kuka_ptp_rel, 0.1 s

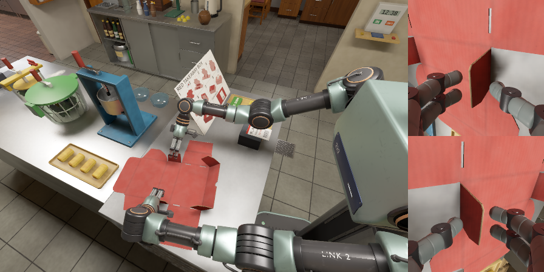R joints 52 3 41 38 -84 -99, 700 -134 57, 17 58 -80, -14 82 56, 30, tips 0 -24 145, 12 23 147, -12 23 147. L joints 54 -1 36 35 -83 -93, 698 97 57, 13 -57 -81, 7 82 -57, 30, tips 0 24 145, 12 -23 147, -12 -23 147. Torso joints 737. Base. Camera 451 344 796, 14 -63 -76, -98 -20 -1

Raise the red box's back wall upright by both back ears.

R: PTP_REL {A1 -0.02, A2 0.01, A3 0.06, A4 0.01, A5 -0.02, A6 0.01}
R: GRIP(30.1)
L: PTP_REL {A1 -0.04, A2 0.00, A3 0.10, A4 -0.01, A5 -0.04, A6 0.03}
